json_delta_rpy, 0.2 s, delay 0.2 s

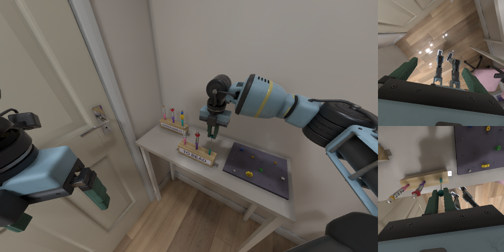R 568 -224 985, 0 0 -100, -67 -74 0, 14. L 329 160 1097, 0 0 -100, 0 -100 0, 110. Base. Camera 193 -22 1339, 78 -20 -60, -25 -97 0

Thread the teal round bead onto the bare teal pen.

{"right": {"position": {"x": 0.4, "y": -0.2, "z": -5.6}, "grip": 0.09}}
